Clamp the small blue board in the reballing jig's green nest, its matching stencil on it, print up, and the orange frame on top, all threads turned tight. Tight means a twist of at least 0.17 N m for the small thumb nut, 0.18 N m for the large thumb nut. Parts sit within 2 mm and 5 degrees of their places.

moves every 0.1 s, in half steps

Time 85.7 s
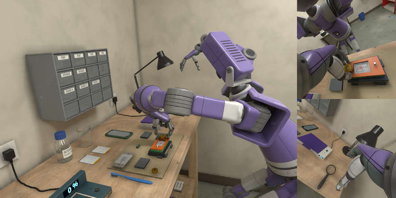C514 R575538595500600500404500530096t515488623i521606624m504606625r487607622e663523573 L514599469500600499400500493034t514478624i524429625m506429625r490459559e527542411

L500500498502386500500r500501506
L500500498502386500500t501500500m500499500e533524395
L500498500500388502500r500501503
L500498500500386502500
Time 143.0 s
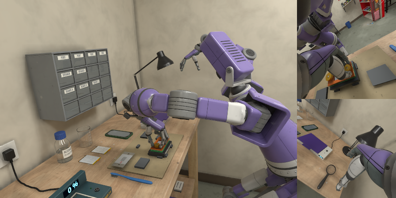C514 R575538595500600500404500530096t515488623i521606624m504606625r487607622e663523573 L505600448500600500401500517025t515473624i524433625m507432625r490457556e528542405

L500498500500388500500t500502500i500498500r500501504
L500500500502388500500t500502500i500498500m500499500r500502506e526526416
L500500500502388500500t500502500r500502508e536538405
L500500498502386500500m500499501
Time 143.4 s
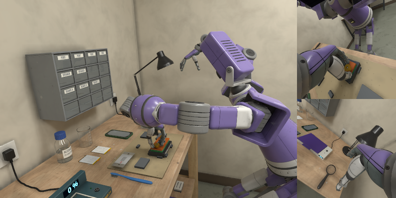C514 R575538595500600500404500530096t515488623i521606624m504606625r487607622e663523574 L505600449500600499421500438029t515475624i524431625m507431625r490460563e534547389

L500500498500388500500i500499501r500500504
L500498500500388500500r500500502e562526414
L502500500502390502500
L500498500502394502500
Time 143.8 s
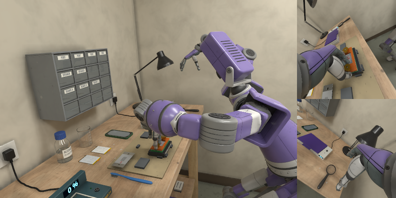C514 R575538595500600500404500530096t515488623i521606624m504606625r487607622e663523574 L505600448500600499492499400030t515476624i524430626m507430626r490460566e546552371

L500498502502396502500
L502500502500400500500e536516467
L502500502500406500500e519524481
L500500500500406500500
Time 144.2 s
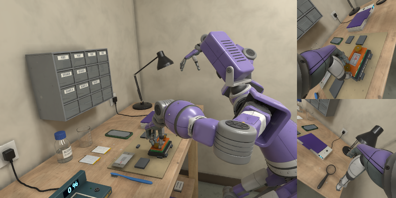C514 R576538595500600500404500530096t515488623i521606624m504606625r487607622e663523574 L505600449500600499553499415030t515476624i524430626m507430626r490460566e554556363

L500500500500402500500e488504507
L498498500500398502500
L498500502500396502500
L498498502500390500500
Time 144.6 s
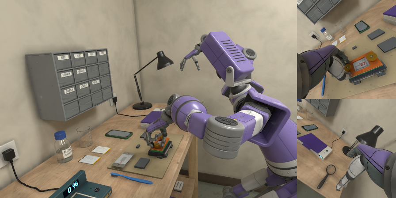C514 R576538595500600500404500530096t515488623i521606624m504606625r487607622e663523574 L505600449500600500599500483030t515476624i524430626m507430626r490460566e548554368

L498500500500386500500e432456585
L500500500498388500500e437450597
L500500500498386500500e443456600
L500500500498386498500e455456603
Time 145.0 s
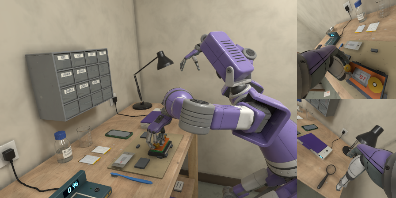C514 R576538595500600500404500530096t515488623i521606624m504606625r487607622e663523573 L505600449500600501579499561030t515476624i524430626m507430626r490460566e535546387

L500500500498386498500e471448596
L500500500498386498500i500503500m500502500e484444589
L500498500498400500500t500494501i500507500m500507500e491460571
L500498500498420500500t500489501m500511500e495474550
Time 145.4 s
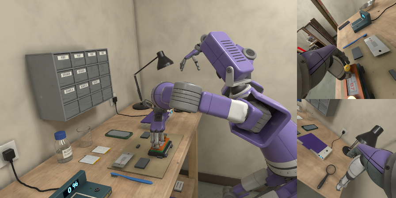C514 R575538595500600500404500530096t515488623i521606624m504606625r487607622e663523573 L505600449500600500514500599023t515473625i524435626m507435626r490460566e531536404

L500500498498432498500t500490500i500507500m500506500e498482536
L500500500500444500500t501498499i500502499m500501499e507466538
L500500500500470500500t502494498i499503499m499503498r500500499
Lt503490496i499504498m499505497r500500497
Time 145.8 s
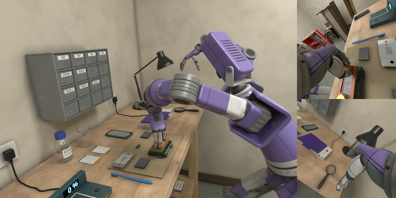C514 R576538595500600500404500530096t515488623i521606624m504606625r487607622e663523574 L505600449500600500481500598019t514471625i524438625m506437626r490460565e532530411

L500500498500500500500t502488496i499505498m499506497
Lt502490497i499504499m500504498r500500497
L500500500500518500500t502492498i499503499m500503499r500500497
L500500500500560500500e513484483
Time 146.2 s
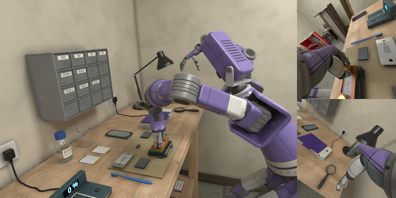C514 R575538595500600500404500530096t515488623i521606624m504606625r487607622e663523574 L505600449500600500491500600018t515471624i524438625m506438625r490460561e532530411

L500500498500596500500t501492498r500500497
L500500498500612500500e516508435
L500500500500612500500t500490497i500504499m500503499r500499497e510538415
L500500500502610500500t499489497m500504499e515554403
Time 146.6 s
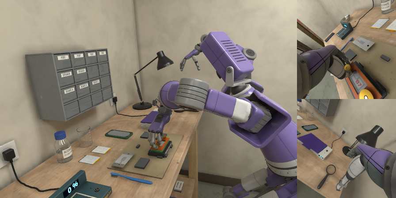C514 R576538595500600500404500530096t515488623i521606624m504606625r487607622e663523574 L505600449500600500558500581018t516471624i524438625m506438625r490459558e535532399

L500500500502612500500t499488497i499505499r500499498e525568392
L500500500500612500500t499489497r500499499e535580391
L498500498500612500500
L498500498500612500500m500505498r500499499
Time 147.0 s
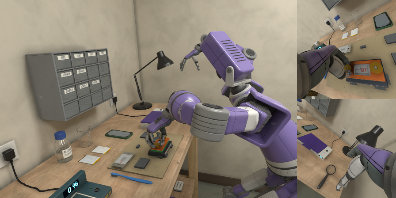C514 R575538595500600500404500530096t515488623i521606624m504606625r487607622e663523574 L505600449501600499600499502017t515470624i524438625m506438625r490458556e542547377

L500500498502610500500
L500500498502606500500
L500500498502600500500
L498500500502596500500
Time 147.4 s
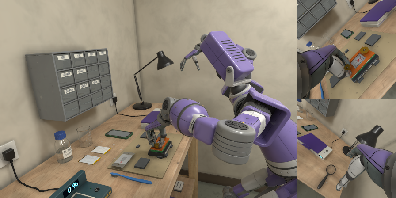C514 R575538595500600500404500530096t515488623i521606624m504606625r487607622e663523574 L505600449499600499573500432017t515470624i524437626m506438625r490457556e553556364

L498500500502594498500
L498500500502596498500
L498500500500594498500
L498500500500600498500
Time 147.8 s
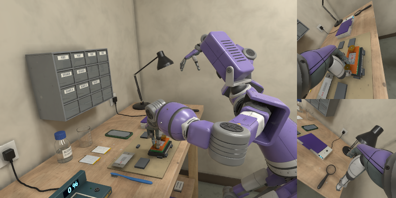C514 R576538595500600500404500530096t515488623i521606624m504606625r487607622e663523574 L505600448499600499510499401017t516470624i524437626m506437625r490457556e551558365

L498500500500606498500t498490497i499507498
L498500500500610496500
L500500500500612496500e435492579
L500500502500616498500
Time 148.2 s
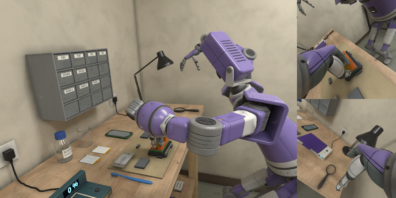C514 R575538595500600500404500530096t515488623i521606624m504606625r487607622e663523574 L505600448499600500435500424017t514469624i524437626m506437625r490457556e538558378

L500498502500612498500e444486590
L500500502498614498500
L500500502498614498500e462488585
L500500502498616500500e472464582
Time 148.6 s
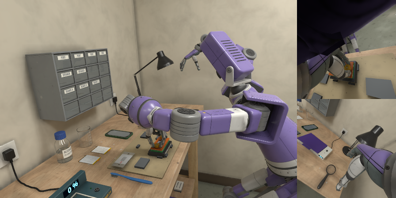C514 R575538595500600500404500530096t515488623i521606624m504606625r487607622e663523574 L505600448500600501401500487017t514470624i524438625m506437625r490457556e528556396

L500498502498612500500e489436569
L500498500498610500500t500494499i499503499m500503499e498428560
L500498500498614500500t500499500i500501500m500501500e505434548
L500500500500578500500t500501500i500499500m500499500e506458528
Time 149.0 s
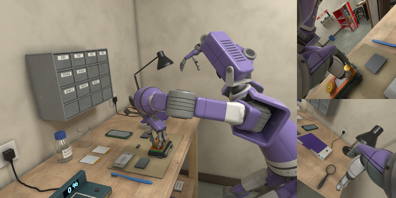C514 R576538595500600500404500530096t515488623i521606624m504606625r487607622e663523574 L505600449500600500429500571019t514471624i524437626m506437625r490457556e527542408

L500500500500494500500t500501500i500498500m500498500
L500500500500420500500t500501500i500498500m500497500e501506486
L500500500500390500500t500502500i500497500m500497500
L500500500500388500500t500505500i500494500m500495500r500501503e511510453
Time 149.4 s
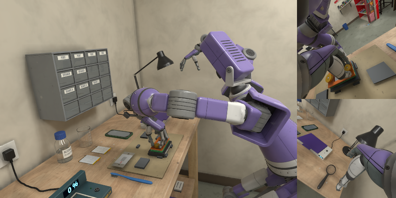C514 R575538595500600500404500530096t515488623i521606624m504606625r487607622e663523574 L505600449499600500406500533023t514473624i524435626m506434625r490457556e528542406

L500500500502388500500t501504500i500495500r500502506
L500498500502386500500t501502500r500503506e525522420
L500500498502386498500r500501506e532534410
L500500498502388500500r500500504e543540403
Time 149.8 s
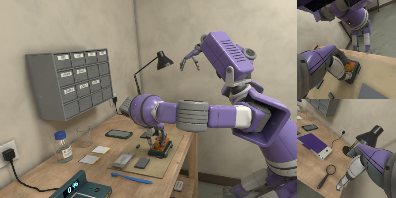C514 R575538595500600500404500530096t515488623i521606624m504606625r487607622e663523574 L505600448500600499418500443031t514476624i524430626m506430625r490460563e533546390

L500500500500388500500r500500503
L500498500500388500500r500500502
L502498500502388502500
L502498500502388502500
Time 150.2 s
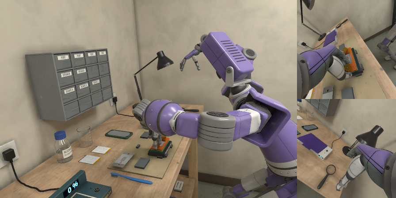C514 R575538595500600500404500530096t515488623i521606624m504606625r487607622e663523574 L505600448500600499486499401031t515476624i524430626m506430625r490460566e545551372

L500498500502398502500
L500500502502404500500e540518463
L502500502502406500500e524526476
L502500502500406500500
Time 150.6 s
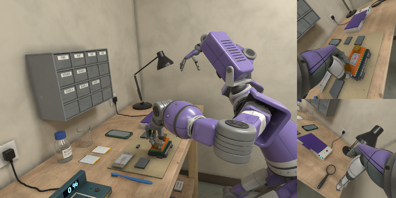C514 R575538595500600500404500530096t515488623i521606624m504606625r487607622e663523574 L505600448501600500555499416031t515476624i524430626m506430625r490460566e554555364

L500500500500404500500e494510502
L498498500500400502500
L498500500500396502500
L498498502500392500500
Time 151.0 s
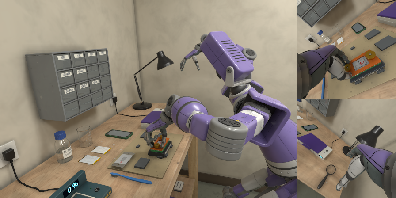C514 R576538595500600500404500530096t515488623i521606624m504606625r487607622e663523574 L505600448500600500597500475031t515476624i524430626m506430625r490460566e550555367

L498500502500386500500
L498500502498386500500e430452595
L500500500498386500500e439454600
L500500498498386500500e451454604
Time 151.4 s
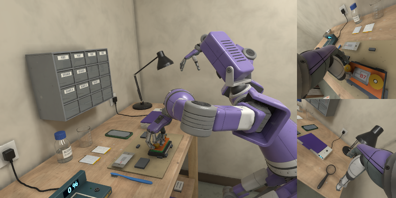C514 R575538595500600500404500530096t515488623i521606624m504606625r487607622e663523574 L505600449500600501584499555031t515476624i524430626m506430625r490460566e536547385

L500502500498386498500e465450599
L500500500498386498500e480442592
L500498500498394498500t500496500i500505500m500505500e487458577
L500496500498412500500t500490500i500511500m500510500e494470557
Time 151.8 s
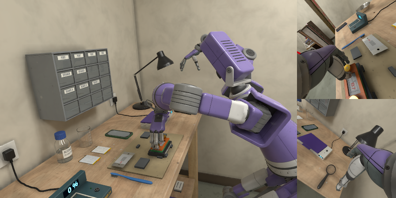C514 R576538595500600500404500530096t515488623i521606624m504606625r487607622e663523574 L505600449500600500519500598026t515474624i524433626m506433626r490460566e531537403

L500498500498430500500t501497500i500502500m500501500e499478538
L500500500500438500500t501493499i499503499m500503499r500500498e505468540
L500500500500458500500t502489497i499503498m500504498r500500497e510466529
L500500498500482500500i499505498m500505498
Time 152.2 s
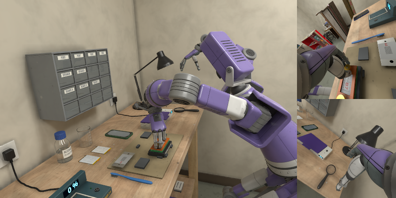C514 R575538595500600500404500530096t515488623i521606624m504606625r487607622e663523574 L505600449500600500482500598019t515470624i523436625m506436625r490460564e532530411

L500500498t501489497i500505499m500505498r500500497
Lt501490497r500500497
L500500498500504500500t501489497
L500500498500538500500r500500497
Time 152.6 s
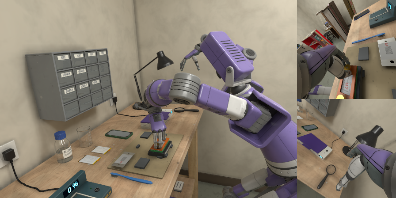C514 R575538595500600500404500530096t515488623i521606624m504606625r487607622e663523574 L505600449500600500485500599018t514470624i524438625m506437625r490460560e532530412

L500500498500582500500e514486471
L500500498500608500500r500499497e514500447
L500500498500614500500e513522425
L500500498500614500500e516540409
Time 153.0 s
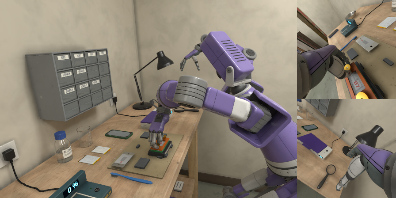C514 R576538595500600500404500530096t515488623i521606624m504606625r487607622e663523574 L505600449501600500557500582018t515470624i524438625m506437625r490459557e534531402

L500500500500616500500m500503499r500499499e521558396
L500500500502616500500e530576390
L500500500502616500500e544584385
L498500498502616502500r500499499
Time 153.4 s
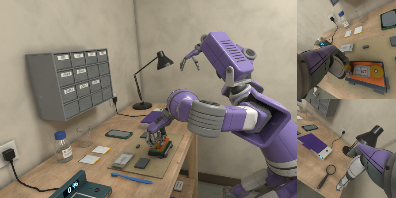C514 R575538595500600500404500530096t515488623i521606624m504606625r487607622e663523574 L505600449501600500597499523018t515470624i524437625m506437625r490458557e540545380

L498500498500614502500
L500498498500608502500
L498500500502602502500
L498500500502600500500
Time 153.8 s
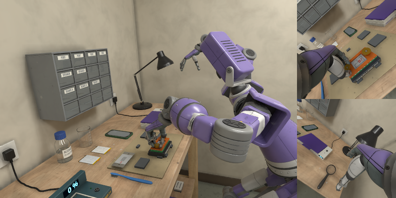C514 R575538595500600500404500530096t515488623i521606624m504606625r487607622e663523574 L505600449501600499584499446018t515470624i524437625m506437625r490457556e552555365

L498498500502598500500e515510487
L498500500502598500500
L498500500502598500500
L498500500502602500500
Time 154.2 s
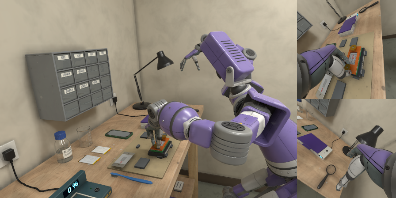C514 R576538595500600500404500530096t515488623i521606624m504606625r487607622e663523574 L505600448500600499520499402018t515469624i524437625m506437625r490457556e552557365

L498500500502608500500i499506498
L500500502500614500500
L500500502500614500500
L500500502500612498500
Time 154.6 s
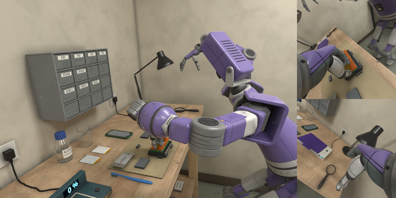C514 R575538595500600500404500530096t515488623i521606624m504606625r487607622e663523574 L505600448499600500442500418018t516469624i524437625m506437625r490457556e540557376

L500500500500614498500e442490590
L500500500498616500500
L500498502498614500500e458488587
L502500502498612500500t498494498i499505499m500503499e469472580
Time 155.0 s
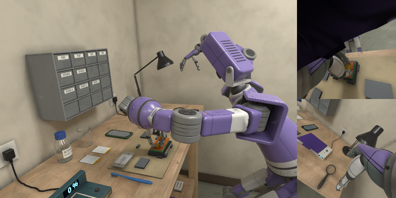C514 R575538595500600500404500530096t515488623i521606624m504606625r487607622e663523574 L505600449500600501401500489017t517469624i524437625m506437625r490457556e529556394

L502500502498614500500t497493498e483450571
L500498500498614500500i499504499e494432565
L500498500500614500500t499497500i500501500m500501500e504430552
L502500502500602500500t499500500i500499500m500499500e508446534
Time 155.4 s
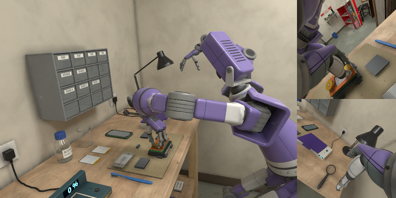C514 R575538595500600500404500530096t515488623i521606624m504606625r487607622e663523574 L505600449500600500419500558018t517470624i524437625m506437625r490457556e527544408

L500500500498530500500t500501500i500498500
L500500500500442500500t499501500i500498500m500498500e501502492
L500502498500396500500t500501500i500497500m500497500
L500500498500388500500t500503500i500496500m500496500e509508457
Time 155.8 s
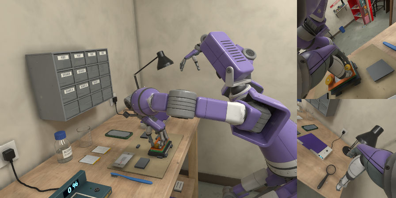C514 R575538595500600500404500530096t515488623i521606624m504606625r487607622e663523574 L505600449500600500405500531024t517472625i524434625m506434625r490457556e528542407

L500500500500386500500
L500498500500388500500m500498500r500501502
L500500500500386500500t499502500i500499500r500501505e530530412
L500500500500392500500m500499500r500501505e538536407
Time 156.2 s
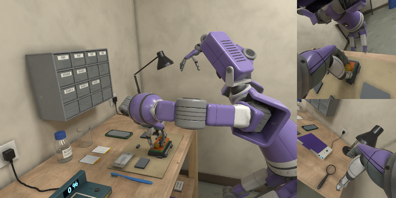C514 R575538595500600500404500530096t515488623i521606624m504606625r487607622e663523574 L505600449500600499413500451029t516475625i524431625m506431625r490458559e532545392

L500500498502430500500t499501500i500499500r500501506
L500498500502472500500m501499500r500501505
Lr500501504
hold
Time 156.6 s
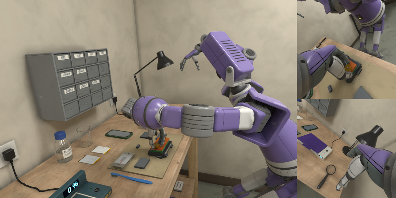C514 R575538595500600500404500530096t515488623i521606624m504606625r487607622e663523574 L505600449501600500425500433030t516476625i524430625m507430625r490460565e536548385

Lr500500501
Lr500500501
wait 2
Lt499497500i500502500m500502500
Lt499492500i500508500m500508500
Lt499494500i500507500m500506500
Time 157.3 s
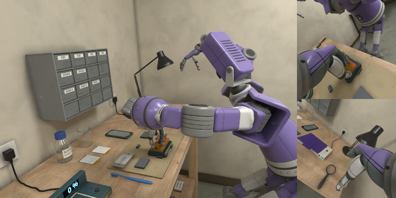C514 R575538595500600500404500530096t515488623i521606624m504606625r487607622e663523574 L505600449500600500425500434022t515472625i524435626m507435625r490460566e536548385

Lt500494498i499503499m500503499r500500499
Lt501487496i499504498m499504498r500500497
Lt502480493i498508497m499507496
L500500500500504500500m499508497r500500497
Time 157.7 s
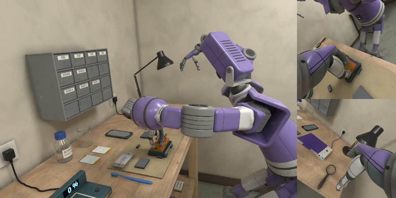C514 R575538595500600500404500530096t515488623i521606624m504606625r487607622e663523574 L505600448500600500425500434018t515469624i524436625m506436624r490460564e536548385

L500500500500540502500t502481494i499509498m500508497r500500497
L500498502500582502500
L500500502500604500500i499510497r500500497e463494577
L502500500498610500500t499482494
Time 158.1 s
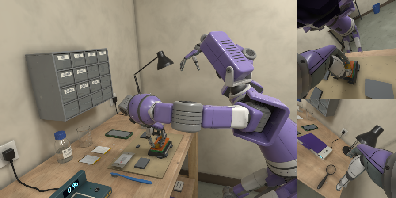C514 R575538595500600500404500530096t515488623i521606624m504606625r487607622e663523574 L505600449500600501401500487016t519468624i524436625m506438624r490459560e530548395

L502500500498610500500t497482494r500499497e477492568
L500500498498606500500e486478559
L500498500500568500500t493482493i499508497r500499498
L500498502500530500500
